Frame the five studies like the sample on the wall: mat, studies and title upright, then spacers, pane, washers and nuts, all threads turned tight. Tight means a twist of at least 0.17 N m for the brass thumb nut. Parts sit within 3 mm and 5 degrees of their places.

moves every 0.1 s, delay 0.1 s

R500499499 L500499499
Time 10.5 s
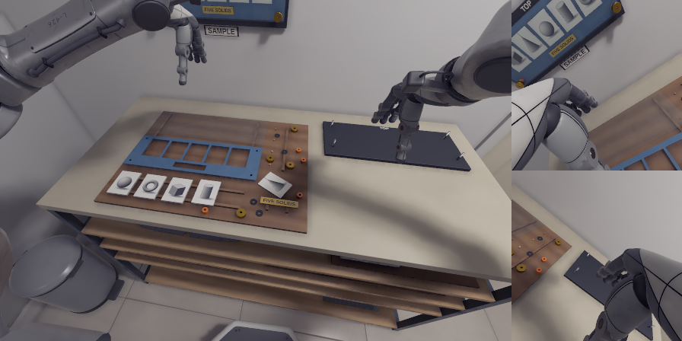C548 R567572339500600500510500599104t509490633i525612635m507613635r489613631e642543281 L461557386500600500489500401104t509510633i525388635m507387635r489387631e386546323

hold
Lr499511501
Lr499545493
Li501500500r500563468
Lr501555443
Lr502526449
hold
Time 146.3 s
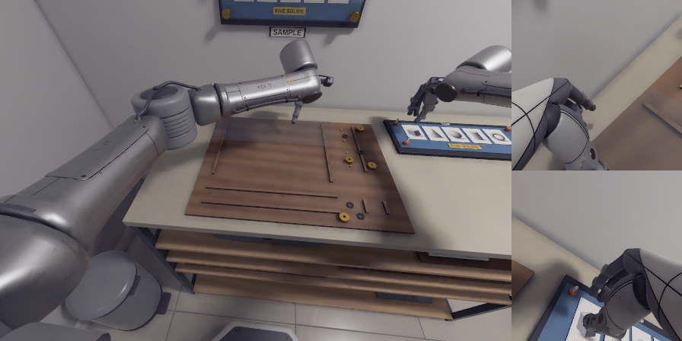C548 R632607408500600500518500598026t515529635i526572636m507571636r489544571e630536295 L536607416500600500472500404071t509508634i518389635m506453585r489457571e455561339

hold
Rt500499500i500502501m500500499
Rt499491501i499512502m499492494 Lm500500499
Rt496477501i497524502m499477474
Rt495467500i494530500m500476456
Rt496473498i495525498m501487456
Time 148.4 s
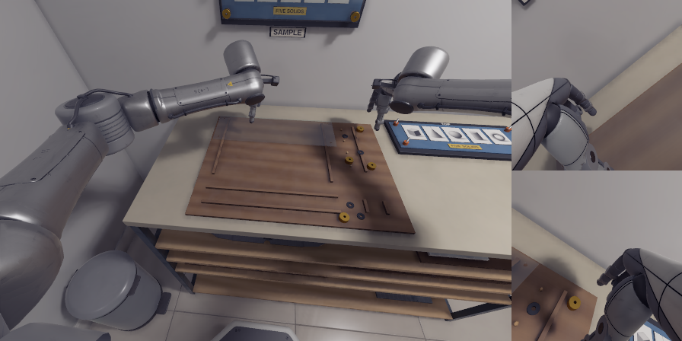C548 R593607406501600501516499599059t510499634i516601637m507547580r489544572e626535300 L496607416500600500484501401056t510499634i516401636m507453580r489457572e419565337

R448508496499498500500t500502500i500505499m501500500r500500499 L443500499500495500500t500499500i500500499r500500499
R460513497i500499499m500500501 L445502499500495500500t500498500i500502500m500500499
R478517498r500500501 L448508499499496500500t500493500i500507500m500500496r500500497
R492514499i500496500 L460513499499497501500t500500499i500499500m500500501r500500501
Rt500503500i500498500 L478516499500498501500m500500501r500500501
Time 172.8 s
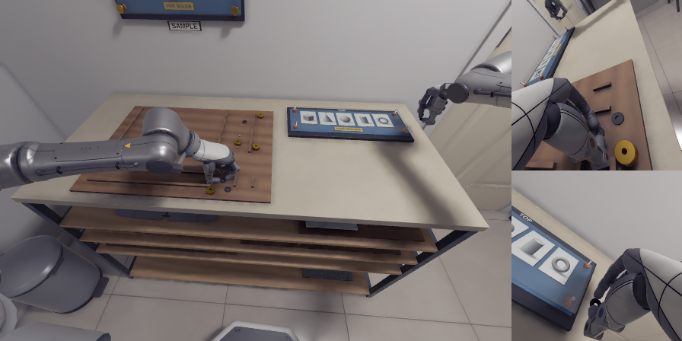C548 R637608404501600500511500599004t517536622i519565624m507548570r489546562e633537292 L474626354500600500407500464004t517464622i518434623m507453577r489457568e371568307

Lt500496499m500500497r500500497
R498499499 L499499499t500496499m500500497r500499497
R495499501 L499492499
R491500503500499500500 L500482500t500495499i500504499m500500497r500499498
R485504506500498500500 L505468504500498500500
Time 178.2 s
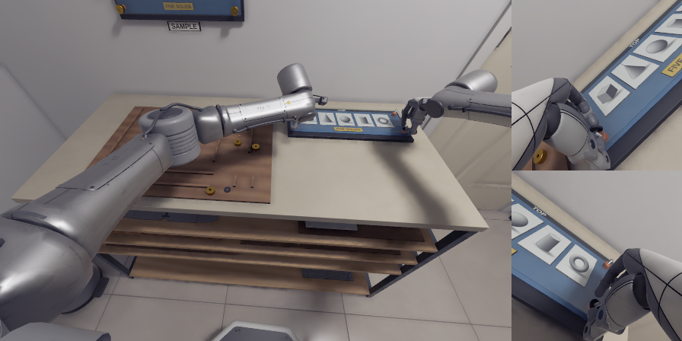C548 R631620408499600500507500600011t517532622i518570624m507547574r489545566e629543297 L535620415500600500474500404009t517468622i518432623m507452575r489456566e455571337

Li499495501m500500504
Rm500500502 Lr500500502
Rr500500501 L499497499
L499491499r500500501
L499488502i500501500
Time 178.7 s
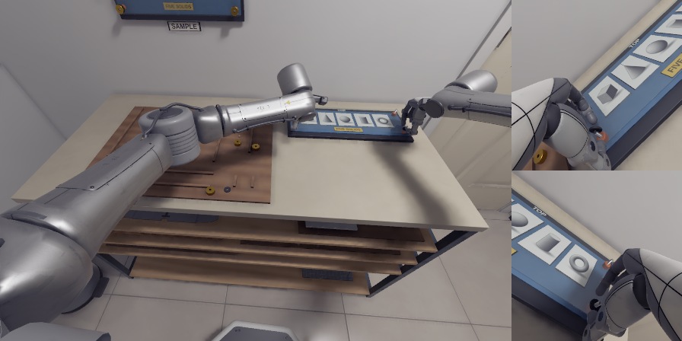C548 R631620408499600500507500600014t516530622i518572624m507547580r489544571e629543297 L535620415500600500474500404015t516470622i517425624m507453580r489457571e455571337

L499490507i500503500
L500494510
L502497509i500502500
L503498506
L503499504
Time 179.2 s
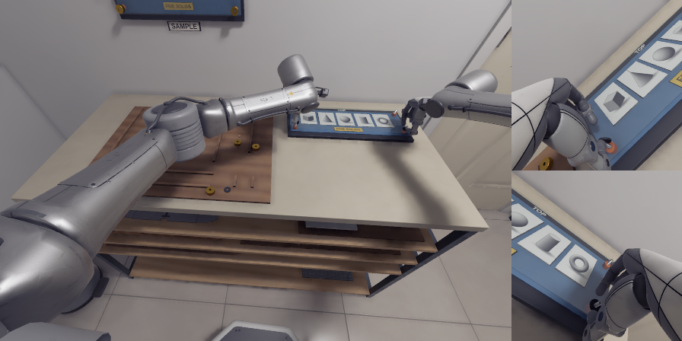C548 R631620408499600500507500600014t516530622i518572624m507547580r489544571e629543297 L535617419500600499474499404014t516470622i517427624m507453580r489457571e459568337

L503499503
L502499503
L500496502
L500491500
L499488498
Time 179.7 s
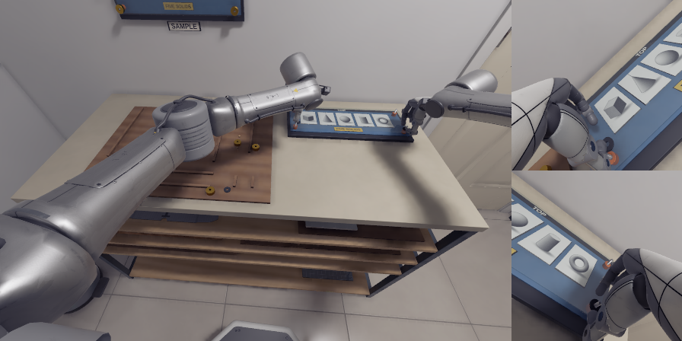C548 R631620408499600500507500600014t516530622i518572624m507547580r489544571e629543297 L537616421500600499474499404014t516470622i517427624m507453580r489457571e464567336

L499487498e502490501
L498490498e503493501
L498494499e504497499
hold
hold
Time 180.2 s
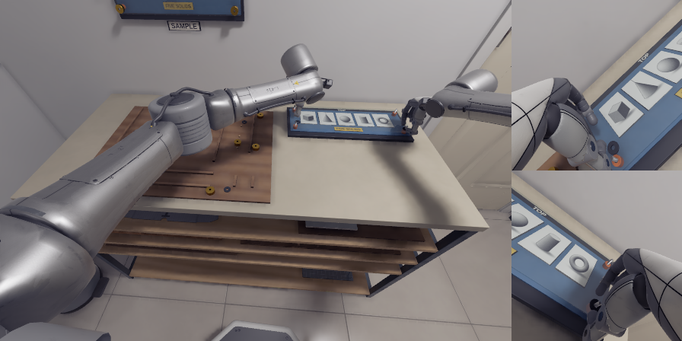C548 R631620408499600500507500600014t516530622i518572624m507547580r489544571e629543297 L537611421500600500474500404014t516470622i517427624m507453580r489457571e463564337

hold
R498493498 L496494494500503500500
R498487498 L491490488500506500500
R498477498 L483491479500510499500
R498471498 L476494470500515499500t500502500i500499499
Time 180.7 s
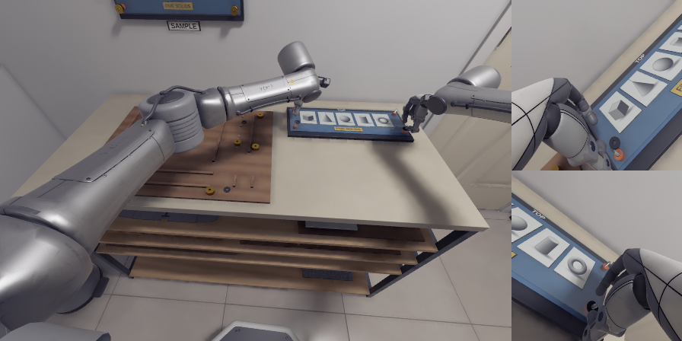C548 R630617407499600500507500600014t516530622i518572624m507547580r489544571e630542296 L535609418500600500468500405014t516470622i517427624m507453580r489457571e458563338

R499474499 L471497465499518500500
R499482499 L471499463499519500500i500499500
R499492498 L472500464499520500500e451502496
L472500464499520500500
L471499463499520500500
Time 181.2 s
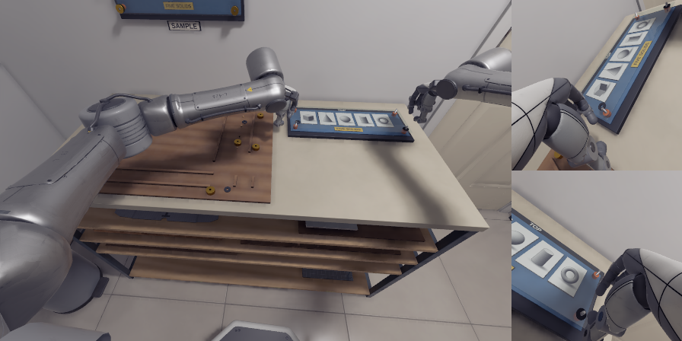C548 R631608407499600500507500600014t516529622i518572624m507547580r489544571e631537295 L521608400500600501439501421017t516472622i517426624m507453580r489457571e430567338

L471500463498520500500
L471500464498519500500
L472499464499519500500
L471500463499520500500
L471499463498520500500
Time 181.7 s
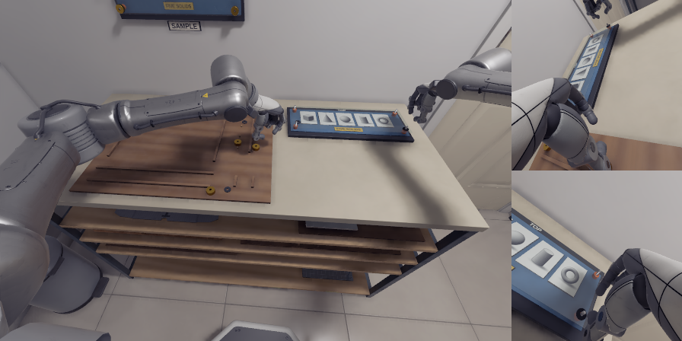C548 R631608408499600500507500600014t516529622i518572624m507547580r489544571e631537295 L507608381500600501415501447017t516472622i517426624m507453580r489457571e407567332

L471500464498519500500
L472500464499519500500
L472500464499520500500
L472499464499520500500
L471500463499519500500e475487484
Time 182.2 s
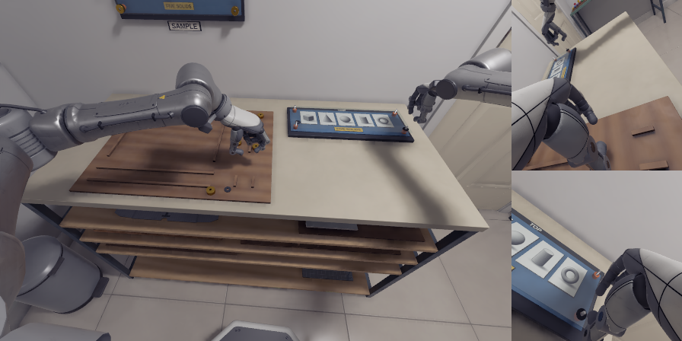C548 R631608408499600500507500600014t516529622i518572624m507547580r489544571e631537295 L492608363500600501402500480017t516472622i517426624m507453580r489457571e389564324

L472501463499519500500e476490483
L473510466498518500500e481498484
L476519470498516500500e486505486
L485522481499511500500e492508491
L494519492
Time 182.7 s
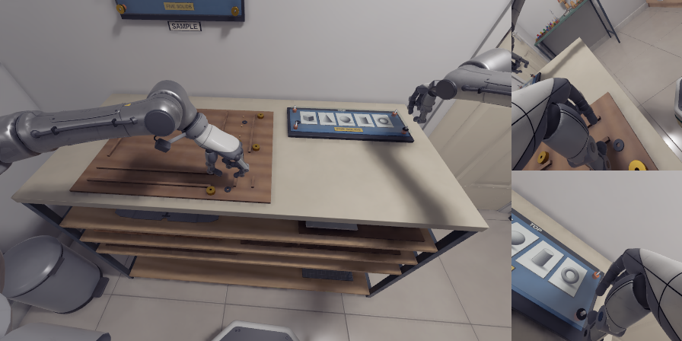C548 R631608408500600500507500600014t516529622i518572624m507547580r489544571e631537295 L479614346500600500401500511017t516472622i517426624m507453580r489457571e376561314

L498511497
hold
hold
L500499499
hold
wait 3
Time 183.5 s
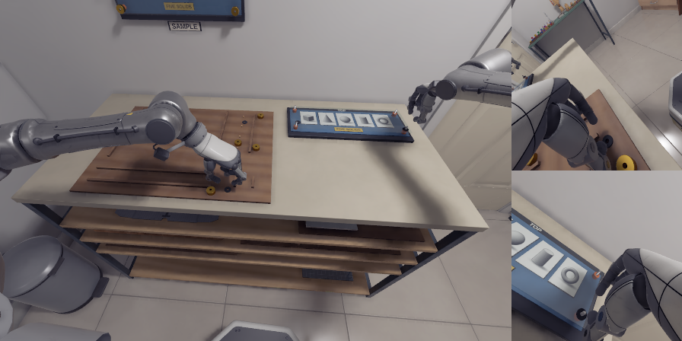C548 R631608408500600500507500600014t516529622i518572624m507547580r489544571e631538295 L479618345500600500401500513017t516472622i517426624m507453580r489457571e375563313

hold
L500500499
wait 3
L500505500
L500511500500500501500
L499516500
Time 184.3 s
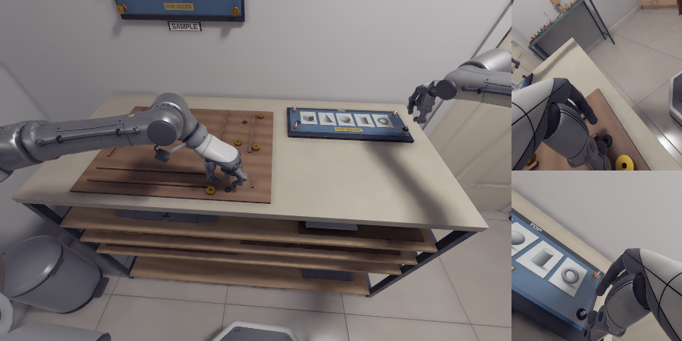C548 R631608408500600500507500600014t516529622i518572624m507547580r489544571e631538295 L479620345500600500401500513017t516472622i517426624m507453580r489457571e375564313

L499516500t500498500i500502500
L500512499t501495500i501506500
L500507499t501492500i501509500
Li501505500
L499501498t501495500i501505500
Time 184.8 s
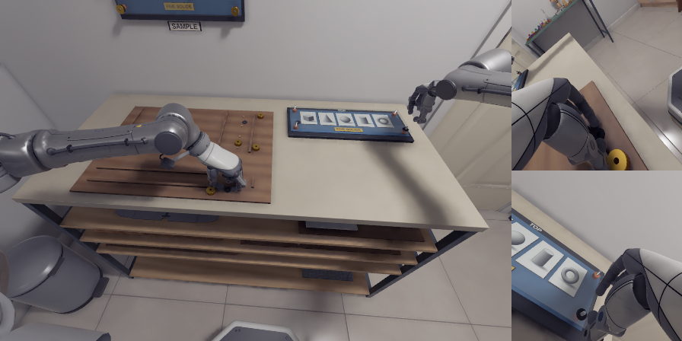C548 R631608408500600500507500600014t516529622i518572624m507547580r489544571e631538295 L479626345499600500401499513009t517467622i518433624m507453580r489457571e376568313

Lt501495500i500504500
Lt500498499i500503499
Lt501495499i501506498m500500497r500500497
L499501499t500495498
Lm500500496r500500497
